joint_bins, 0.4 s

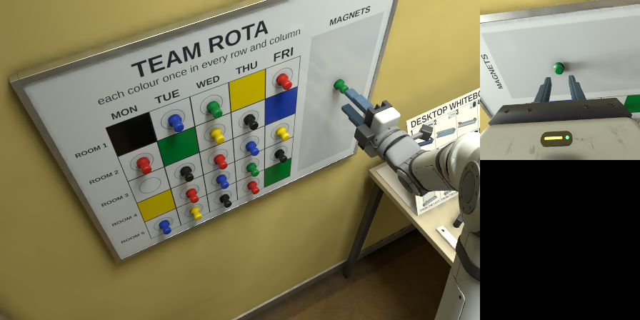R joints 19 21 124 -44 -63 -66, 669 -59 1224, 94 33 0, -1 1 -100, 35. Torso joints 576. Camera 19 246 1880, 63 -5 -78, -13 -99 -4

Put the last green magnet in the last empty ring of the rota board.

131 132 121 124 130 132 81 128
